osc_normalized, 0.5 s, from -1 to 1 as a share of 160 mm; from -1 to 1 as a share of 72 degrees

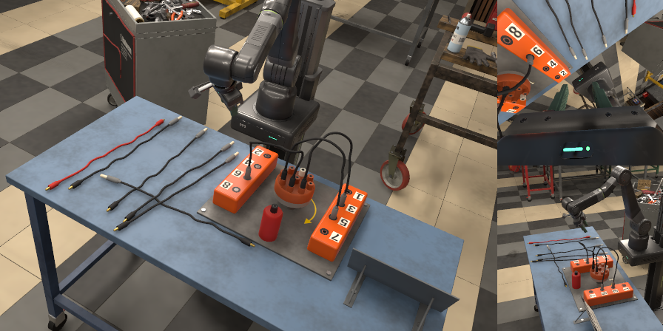R 474 6 282, -52 -7 -85, -40 -86 32, 46. Base. Camera 1569 529 1028, -73 -29 -62, -46 88 14

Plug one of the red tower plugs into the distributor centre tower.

[-0.219, -0.737, -0.341, 0.130, 0.106, 0.095, 0.17, 0.000, 0.000, 0.000]
